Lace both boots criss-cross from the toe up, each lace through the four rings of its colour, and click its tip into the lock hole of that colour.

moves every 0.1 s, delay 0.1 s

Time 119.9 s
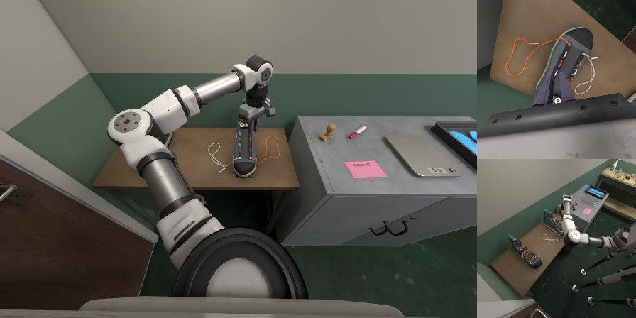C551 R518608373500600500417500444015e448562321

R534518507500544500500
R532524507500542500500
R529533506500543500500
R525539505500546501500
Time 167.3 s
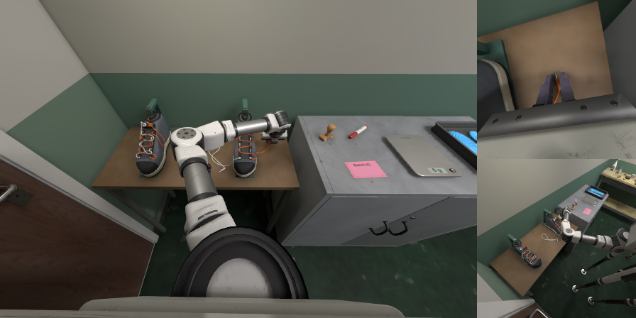C551 R540648401499582558600500501015e461584330

R501499494527501500500
R501499496524501500500
R500500497520500500500
R500501498513500500500
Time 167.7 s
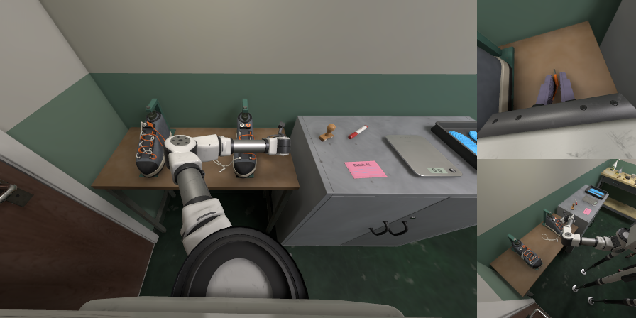C551 R541648399500562579600500500015e457589327

R500500499506500500500
hold
hold
hold
R500501502
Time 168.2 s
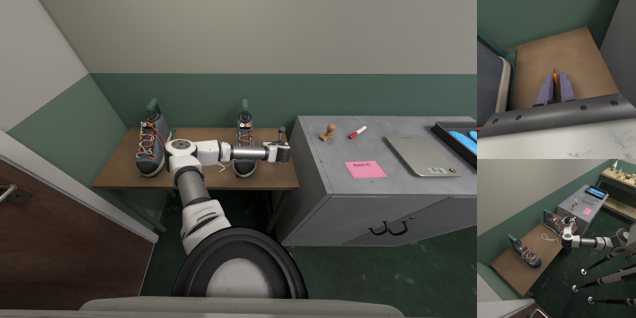C551 R541648399500557582600500500015e457591326

R500501503500500500485
hold
hold
hold
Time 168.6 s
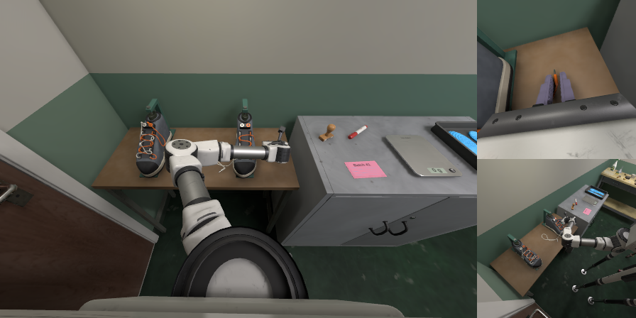C551 R541648400500557582600500500005e457591326

hold
hold
R500499500499500500500
R500485500496500500500e499485502
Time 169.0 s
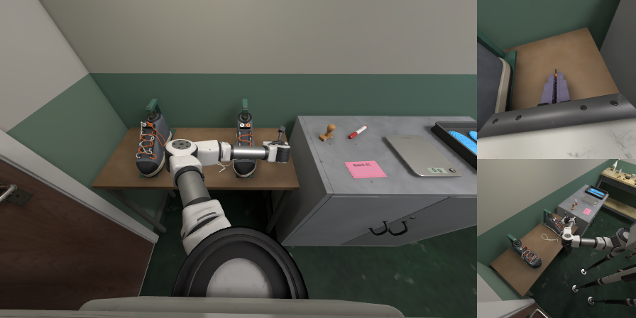C551 R541648400500558582600500500004e457591326

R499468501492500500500e499473503
R498452501486500500500e499461503
R497444500480499500500
R493440496476499500500
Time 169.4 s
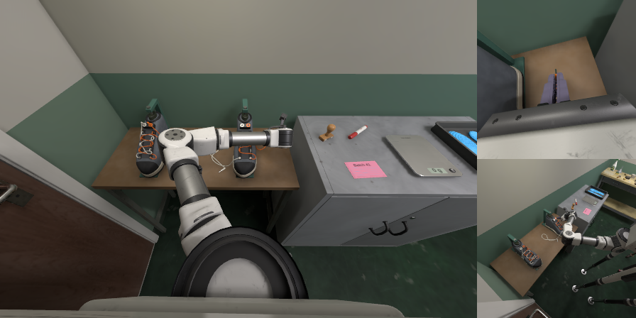C551 R540631400499572570600500501004e456577327

R488441490474500500500
R480446483474500500500
R474451478475500500500
R468459477474500500500
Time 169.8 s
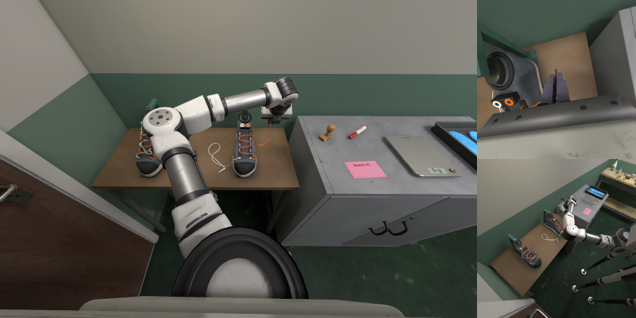C551 R531605392500593536600500500004e454562325

R465469478472500500500
R462484484471499500500
R462498490471499500500e504498502
R465508496475500500500e506493502
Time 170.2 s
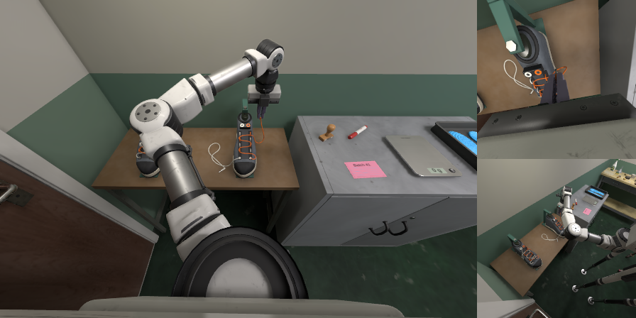C551 R516600386501600497600499500004e454558324

R471511499481500500500e506488500
R481507500489500501500e504491499
R491504500
R497502500499500501500
